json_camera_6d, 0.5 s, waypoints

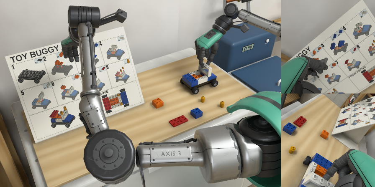R 260 -120 1216, 0 81 58, -90 25 -36, 3, tips 16 35 124, 18 60 126, 6 45 63, -10 43 56, -22 41 51. L -160 -81 893, 3 79 61, 47 53 -71, 96, tips 15 12 123, 21 -106 124, 4 -106 125, -13 -107 122, -28 -104 102. Base. Camera 759, -3 -79 -61
{"right": {"position": [0.260, -0.120, 1.216], "rotation": [0.439, 0.521, -0.732, -0.898, 0.254, -0.359], "gripper": 0.003, "thumb": [0.016, 0.035, 0.124], "index": [0.018, 0.060, 0.126], "middle": [0.006, 0.045, 0.063], "ring": [-0.010, 0.043, 0.056], "little": [-0.022, 0.041, 0.051]}, "left": {"position": [-0.160, -0.081, 0.893], "rotation": [0.883, -0.307, 0.354, 0.468, 0.527, -0.709], "gripper": 0.096, "thumb": [0.015, 0.012, 0.123], "index": [0.021, -0.106, 0.124], "middle": [0.004, -0.106, 0.125], "ring": [-0.013, -0.107, 0.122], "little": [-0.028, -0.104, 0.102]}, "base": [0.000, 0.000, 0.000]}

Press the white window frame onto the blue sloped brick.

{"right": {"position": [0.260, -0.130, 1.207], "rotation": [0.438, 0.524, -0.730, -0.899, 0.262, -0.351], "gripper": 0.015, "thumb": [0.015, 0.023, 0.124], "index": [0.015, 0.071, 0.125], "middle": [0.006, 0.045, 0.065], "ring": [-0.010, 0.042, 0.057], "little": [-0.022, 0.040, 0.054]}, "left": {"position": [-0.159, -0.082, 0.893], "rotation": [0.883, -0.306, 0.357, 0.469, 0.528, -0.708], "gripper": 0.096, "thumb": [0.015, 0.012, 0.123], "index": [0.021, -0.106, 0.124], "middle": [0.004, -0.106, 0.125], "ring": [-0.013, -0.107, 0.122], "little": [-0.028, -0.104, 0.102]}, "base": [0.000, 0.000, 0.000]}
